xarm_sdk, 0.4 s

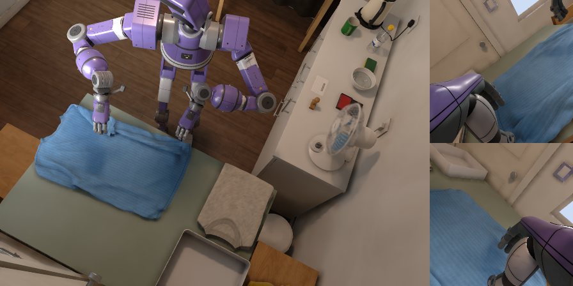R 428 -317 974, 6 0 -100, 100 -2 6, 50, tips 15 14 124, 21 79 126, 4 79 125, -13 79 122. L 398 23 952, 16 -6 -99, -91 37 -17, 49, tips 15 -15 124, 21 -79 125, 4 -79 125, -12 -79 121. Base. Camera 1097 -26 2426, -40 13 -91, -6 98 16
right.set_servo_cartesian([427.8, -317.3, 973.7, 176.6, -0.2, 88.7])
right.set_gripper_position(441)
right.move_thumb(15.1, 14.4, 124.2)
right.move_index(21.2, 79.1, 125.5)
right.move_middle(4.1, 79.4, 125.2)
right.move_ring(-12.6, 79.5, 121.6)
left.set_servo_cartesian([398.4, 22.9, 952.3, -170.3, 0.0, -112.1])
left.set_gripper_position(438)
left.move_thumb(14.8, -14.7, 124.2)
left.move_index(20.9, -78.9, 125.1)
left.move_middle(4.2, -79.4, 125.1)
left.move_ring(-12.4, -79.5, 121.3)
base.move(0.0, 0.0, 0.0)

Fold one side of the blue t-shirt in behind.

right.set_servo_cartesian([389.4, -333.2, 947.1, 176.8, -0.3, 77.7])
right.set_gripper_position(443)
right.move_thumb(15.2, 14.8, 124.2)
right.move_index(21.2, 78.9, 125.6)
right.move_middle(4.1, 79.5, 125.2)
right.move_ring(-12.6, 79.6, 121.6)
left.set_servo_cartesian([406.7, 71.5, 927.0, -163.8, 0.2, -112.2])
left.set_gripper_position(437)
left.move_thumb(14.9, -14.7, 124.2)
left.move_index(20.9, -79.1, 125.1)
left.move_ring(-12.4, -79.3, 121.3)
